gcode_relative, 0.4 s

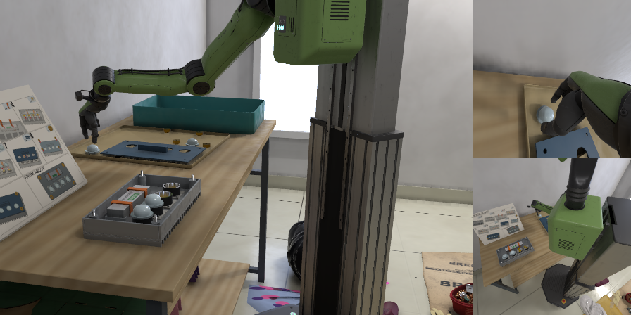R 490 -559 63, -2 -2 -100, 18 -98 2, 29, tips 15 17 124, 15 77 126, 6 44 74, -10 40 66. Base. Camera 836 1021 461, -47 -84 -28, -87 49 2

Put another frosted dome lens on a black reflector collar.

G91 G1 X-3.3 Y-9.8 Z-5.5 A0.4 B-0.8 C-2.2 S28.8
